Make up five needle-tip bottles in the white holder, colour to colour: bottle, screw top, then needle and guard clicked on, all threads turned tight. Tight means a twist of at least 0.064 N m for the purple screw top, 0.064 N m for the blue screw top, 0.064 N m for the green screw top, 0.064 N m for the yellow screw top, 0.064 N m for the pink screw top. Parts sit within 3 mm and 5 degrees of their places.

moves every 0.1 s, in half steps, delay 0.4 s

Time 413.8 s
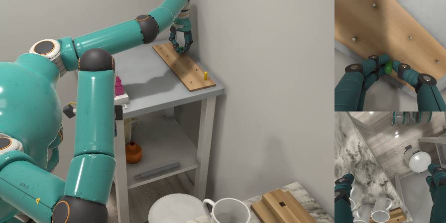C537 R469665426501600500500500600126t500425646i512574647m488574647e468642360 L520704627500600500415500552002t500510646i512491647m488491648e487651560

hold
Lt500494498i500504499
hold
hold
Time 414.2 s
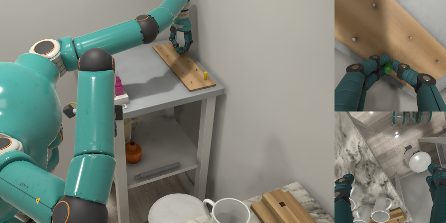C537 R469665426501600500500500600126t500425646i512574647m488574647e468642360 L520704627500600500415500552000t500509646i512492646m488491647e487651560

hold
hold
hold
L500498500
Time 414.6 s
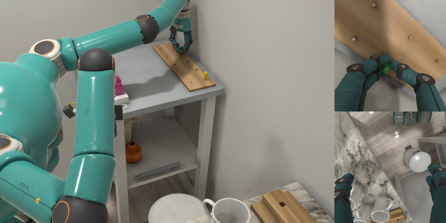C537 R469665426501600500500500600126t500425646i512574647m488574647e468642360 L520704627500600500415500552000t500508645i512493646m488491647e487651560

L500496500
L500486500
L498476500
L486468491500494500500
L470464479500486500500e507468461
L449466464500478500500
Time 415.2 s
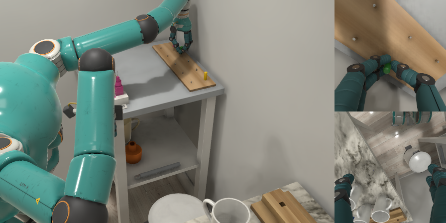C537 R469665426501600500500500600126t500425646i512574647m488574647e468642360 L520704627500600500415500552000t500508645i512493646m488491647e486651560

L433470452500474502500
L426474448500474502500
L424472448500474502500
L422472447500472502500e502482437
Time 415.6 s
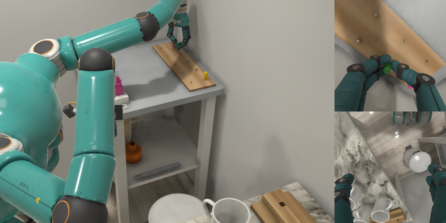C537 R469664426501600500500500600126t500425646i512574647m488574647e468642360 L517697625500600500412500547000t500508645i512493646m488491647e487646556

L422472447500472502500e498478438
L424472448500474502500
L424472448500474502500
L424474448499472504500
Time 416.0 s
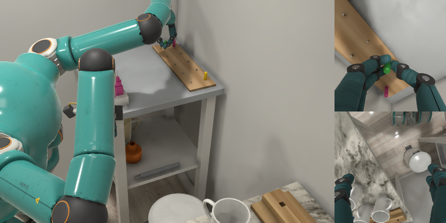C537 R469665426500600500500500600126t500425646i512574647m488574647e468642360 L501691613501600500404501529000t500508645i512493646m488491647e490642540

L424472448499472504500
L424470448500472502500
L424472448500474502500
L424472448498474502500
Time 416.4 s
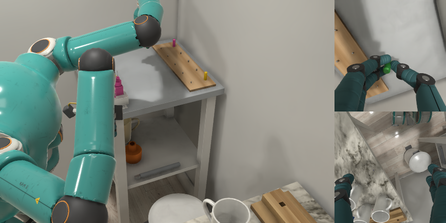C537 R469665426501600500500500600126t500425646i512574647m488574647e468642360 L484685602501600501400501509000t500508645i512493646m488491647e489637528

L423472450498472502500
L429476453500472502500
L438480457500474502500
L456492469500478502500
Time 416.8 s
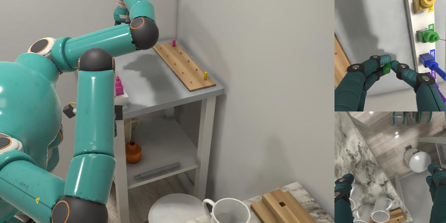C537 R469665426500600500500500600126t500425646i512574647m488574647e468642360 L467678590501600501401501488000t500508645i512493646m488491647e487635519

L475506484500482502500
hold
L498502500
hold
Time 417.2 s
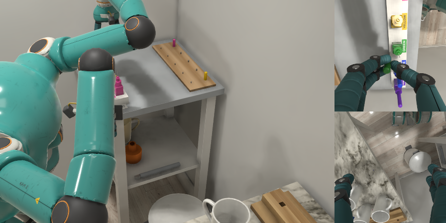C537 R469665426501600500500500600126t500425646i512574647m488574647e468642360 L451673579501600501405501468000t500508645i512493646m488491647e485631514

hold
hold
L500504502
L500506500
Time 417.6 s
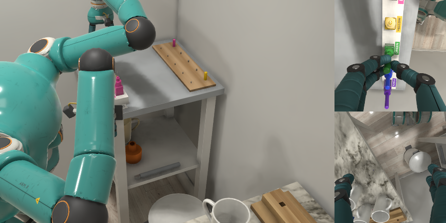C537 R469665426501600500500500600126t500425646i512574647m488574647e468642360 L448674577500600500408500460000t500508645i512493646m488491647e485632514

L500508500
L500510500
L500510500
L500510500
L500510500
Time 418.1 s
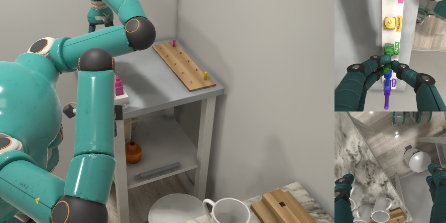C537 R469665426501600500500500600126t500425646i512574647m488574647e468642360 L448675577500600500408500460000t500508645i512493646m488491647e485632514

L500510500
L500510500
L500512500
L500512500
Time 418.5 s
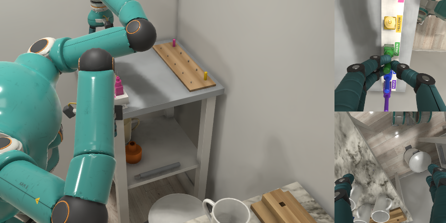C537 R469665426501600500500500600126t500425646i512574647m488574647e468642360 L448677577500600500408500460000t500508645i512493646m488491647e486633514

L500510500
L500508500
L500506500
L500504500
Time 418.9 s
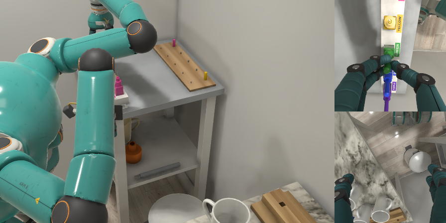C537 R469665426501600500500500600126t500425646i512574647m488574647e468642360 L448679577500600500408500460000t500508645i512493646m488491647e486635514

L500506500
L500506500
L500506500
L500506500
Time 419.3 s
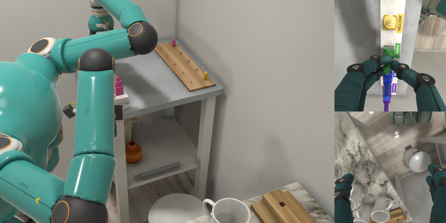C537 R469665426501600500500500600126t500425646i512574647m488574647e468642360 L448681577500600500408500460000t500508645i512493646m488491647e487636514

L500506500
hold
L500500500
hold
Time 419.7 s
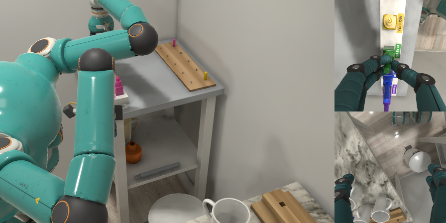C537 R469665426501600500500500600126t500425646i512574647m488574647e468642360 L448682577500600500408500460000t500508645i512493646m488491647e487637514

hold
hold
hold
hold
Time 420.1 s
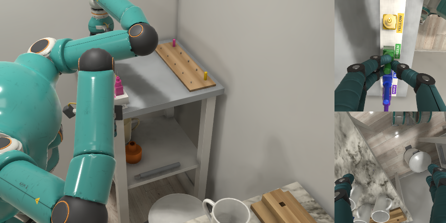C537 R469665426501600500500500600126t500425646i512574647m488574647e468642360 L448683577500600501408500460000t500508645i512494646m488492647e487637514

hold
Lt500498498i500500499m500503498
L502500500t500504500i500495500m500497499
Lt500507500i500492500m500494499
Lt500507501i500492501m500494500
Lt500505500i500492501m500494500
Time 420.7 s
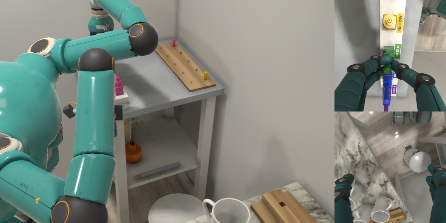C537 R469665426501600500500500600126t500425646i512574647m488574647e468642360 L448683577500600500408500460000t500508645i512494646m488491647e487637514

Lm500495500
Li500496500
hold
Li500501500m500501500
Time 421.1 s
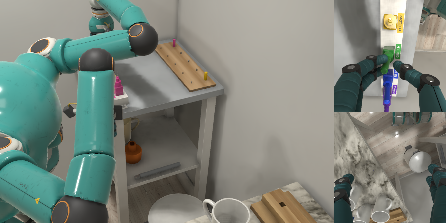C537 R469665426501600500500500600126t500425646i512574647m488574647e468642360 L448683577500600500408500460011t500515646i512487646m488487646e487637514

hold
Li500502500
L500498500
L500490500
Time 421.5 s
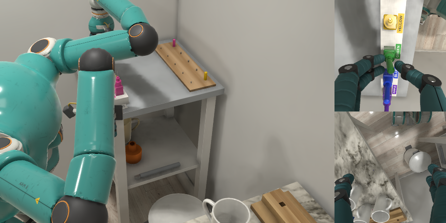C537 R469665426501600500500500600126t500425646i512574647m488574647e468642360 L448683577500600500408500460016t500516645i512483647m488483646e487637514

L500480500
L500472500
L502468500
L508472502
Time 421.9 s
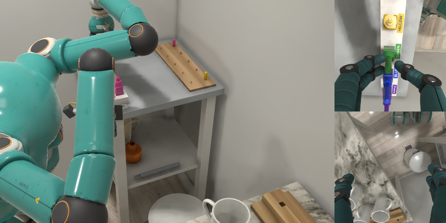C537 R469665426501600500500500600126t500425646i512574647m488574647e468642360 L448682577500600500408500460015t500516645i512484647m488484646e487637514

L513480505
L517490508
L519498508
L513506505
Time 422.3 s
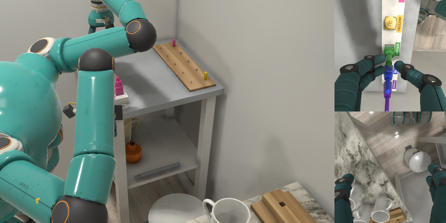C537 R469665426501600500500500600126t500425646i512574647m488574647e468642360 L449676577500600500408500460014t500516645i512484647m488484646e486633514

L506508501
L500510500
L498510500
L498510500
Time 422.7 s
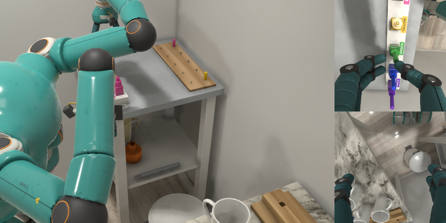C537 R469665426501600500500500600126t500425646i512574647m488574647e468642360 L452674578500600500408500460014t500516645i512484647m488484646e486633514

L498512500
L498514500t500502502
L500514500t500503502
Lt500505503
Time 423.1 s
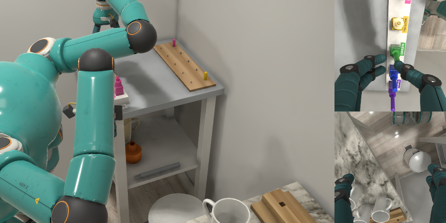C537 R469665426501600500500500600126t500425646i512574647m488574647e468642360 L452676578500600501408500460013t500515644i512484647m488484646e486634514

L502514500
Lt500506504
Lt500507504
L502512500t500511504i500498500m500497500
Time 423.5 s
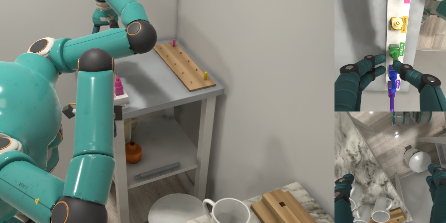C537 R469665426501600500500500600126t500425646i512574647m488574647e468642360 L452676578500600501408500460011t500513644i512484647m488484646e486635514

L502500500t500512504
L504484501t500513503
L516464500498506500500e488474491
L535448500500514500500t500499499i500499500e472452477
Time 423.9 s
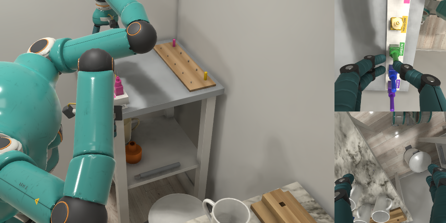C537 R469665426501600500500500600126t500425646i512574647m488574647e468642360 L452676578499600501408500460012t500513644i512484647m488484646e486635514

L566458499500522498500t500495498e476466470
L591478498500528498500t500494498
L603498499500530500500
L606508502500530500500e494498482
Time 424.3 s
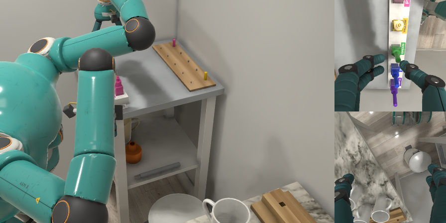C537 R469665426501600500500500600126t500425646i512574647m488574647e468642360 L455670578499600500407499463027t500526648i512483647m488482646e485632513

L605514499500530498500e492492488
L603516497500528498500t500499500e502506498
L605522499500528498500
L604522501498530498500
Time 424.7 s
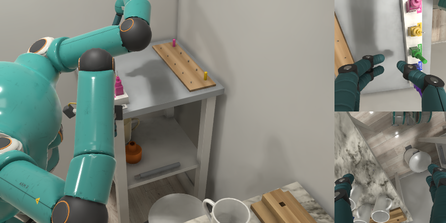C537 R469665426501600500500500600126t500425646i512574647m488574647e468642360 L475666578499600500401499484021t500520646i512482647m488482646e482630507

L602524501498530498500
L602526501500528498500
L600530500500528498500
L598534500500530498500e514516536
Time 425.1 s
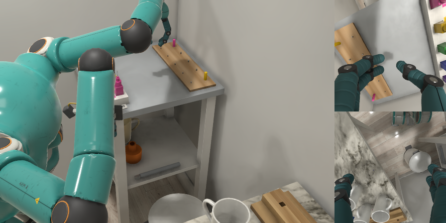C537 R469665426501600500500500600126t500425646i512574647m488574647e468642360 L498670578499600500400499506020t500519646i512482647m488482646e483631507

L596542501501530496500e514518538
L590552502501528496500
L575564503500528498500
L557570503500528498500
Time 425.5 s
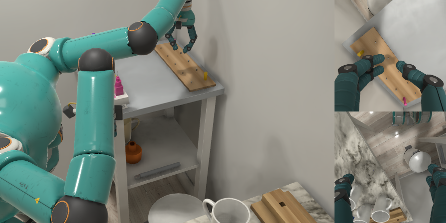C537 R469665426501600500500500600126t500425646i512574647m488574647e468642360 L521676578499600500404499528020t500519646i512482647m488482646e486636513

L532556503498524498500
L514538503498518498500
L504520501500510498500
hold
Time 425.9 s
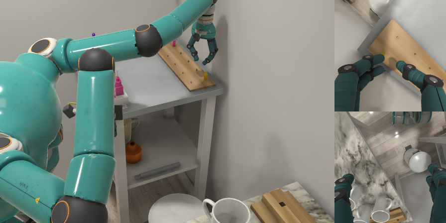C537 R469665426501600500500500600126t500425646i512574647m488574647e468642360 L539689578499600500413499549020t500519646i512482647m488482646e490642522

hold
hold
L498508500
L498520500
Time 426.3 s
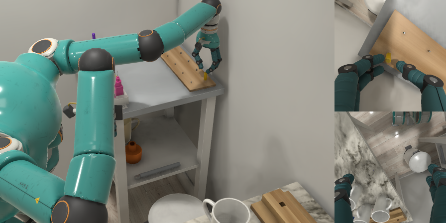C537 R469665426501600500500500600126t500425646i512574647m488574647e468642360 L542696578500600500419500559020t500519646i512482647m488482646e491647524

L500530500
L500534500e503512495
L498528500e501504494
L498514500e500502498
L500506500e500508498
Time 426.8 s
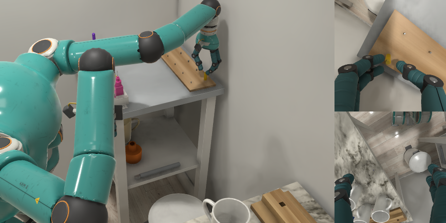C537 R469665426501600500500500600126t500425646i512574647m488574647e468642360 L542698578500600500419500559020t500519646i512482647m488482646e491648523

Le502506500
hold
hold
hold
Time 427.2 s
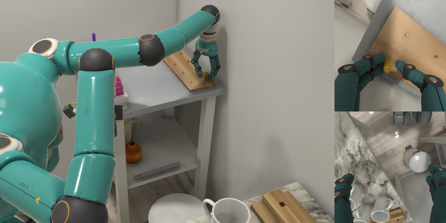C537 R469664426501600500500500600126t500425646i512574647m488574647e468642360 L542704578500600500419500559020t500519646i512482647m488482646e492650522

hold
Lt500495500i500505500m500504500
hold
L500500498t500495500i500505500m500504500
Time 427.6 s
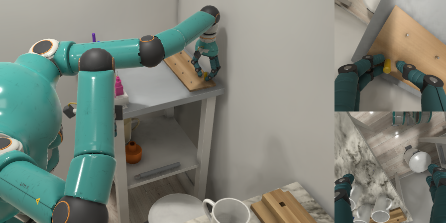C537 R469665426501600500500500600126t500425646i512574647m488574647e468642360 L542704578500600500419500559020t500519646i512482647m488482646e492651522

Lt500495500i500506500m500504500
Lt500495500i500505500m500504500
Lt500495500i500506500m500504500
Lt500495500i500506500m500504500
Lt500495500i500506500m500504500
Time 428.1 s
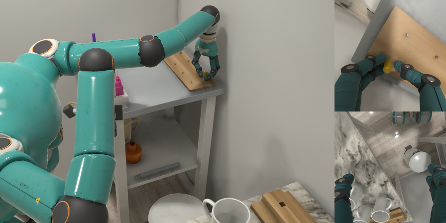C537 R469665426501600500500500600126t500425646i512574647m488574647e468642360 L542704578500600500419500559011t500514646i512487647m488485646e492651522

Lt500498499i500502499m500501500
Lt500496497i500503498m500503498
Lt500495497m500504498
hold
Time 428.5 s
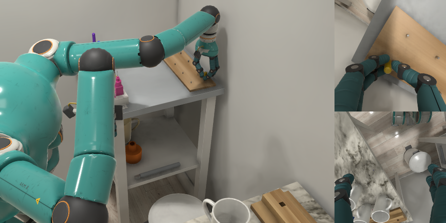C537 R469665426501600500500500600126t500425646i512574647m488574647e468642360 L542704578500600500419500559003t500510646i512492647m488489647e492651522

Lt500496499i500501500
Lt500497499m500505499
hold
hold
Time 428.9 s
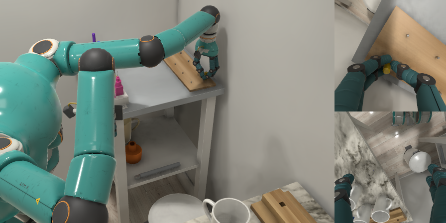C537 R469665426501600500500500600126t500425646i512574647m488574647e468642360 L542704578500600500419500559000t500508645i512494646m488489646e492651522

hold
hold
hold
hold
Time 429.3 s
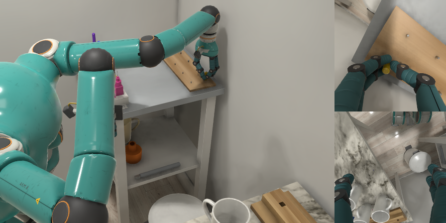C537 R469665426501600500500500600126t500425646i512574647m488574647e468642360 L542704578500600500419500559000t500507645i512494646m488489647e492651522

hold
L500498500
L500492500
L500480500
L492470498500496500500
L474466496500490500500
L451466491500482500500
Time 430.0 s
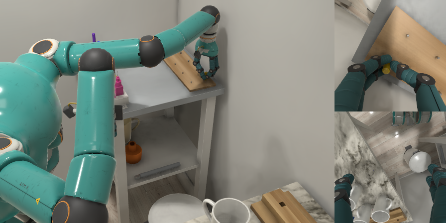C537 R469665426501600500500500600126t500425646i512574647m488574647e468642360 L542704577500600500419500559000t500508645i512494646m488489647e492651522

L427468485500474500500e486474445
L414472482500472502500e481478438
L409472483500472502500m500506497e480484442
L407474483500470502500t500496499i500502499e479482448
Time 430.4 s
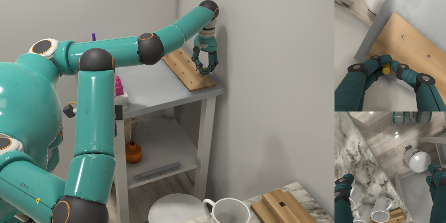C537 R469665426501600500500500600126t500425646i512574647m488574647e468642360 L539698577500600500417500556000t500508645i512494646m488489647e491648520

L407472483500470502500m500507497
L407472483502470502500t500495498
L407472483502470502500m500506498
L410472481499470504500
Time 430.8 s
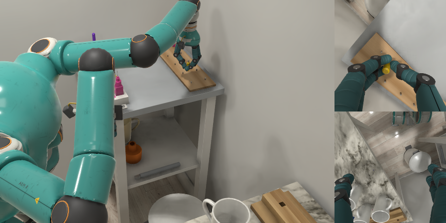C537 R469665426501600500500500600126t500425646i512574647m488574647e468642360 L521691574501600500407501538000t500508645i512494646m488489647e487643508

L410472481499470504500e480480473
L407472483500470502500
L407470483500470502500
L409472483500472502500
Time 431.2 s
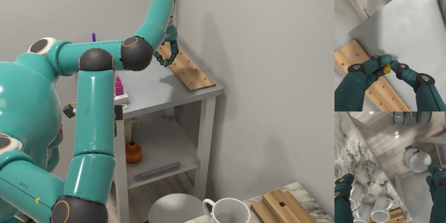C537 R469665426500600500500500600126t500425646i512574647m488574647e468642360 L501685570501600501401501515000t500508645i512495646m488490646e483640498

L409472483500472502500
L411474484500470502500
L417476485500470502500
L437486490500474502500
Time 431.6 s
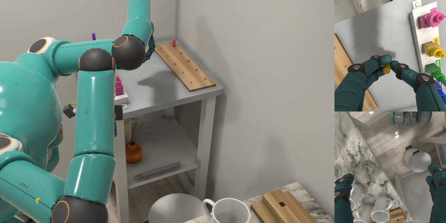C537 R469665426500600500500500600126t500425646i512574647m488574647e468642360 L481679565501600500400501492000t500507645i512495646m488490646e478635492

L461500493500478502500
L480506497502484502500t500497499i500501500e499502496
Li500499500m500505498
hold
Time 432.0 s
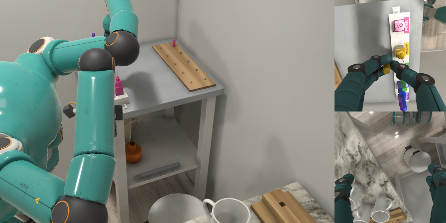C537 R469665426501600500500500600126t500425646i512574647m488574647e468642360 L461673561501600500404501470000t500507645i512495646m488490646e474631490

L500502500500500502500
Li500501500
hold
L498502500
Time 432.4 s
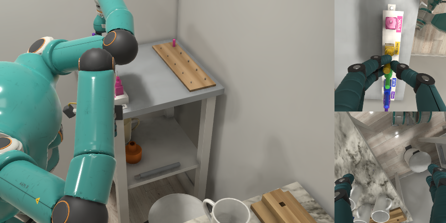C537 R469665426501600500500500600126t500425646i512574647m488574647e468642360 L456674560501600501409501460000t500508645i512494646m488490646e474630489

L498506502
L500510502
L500512500
L500512500
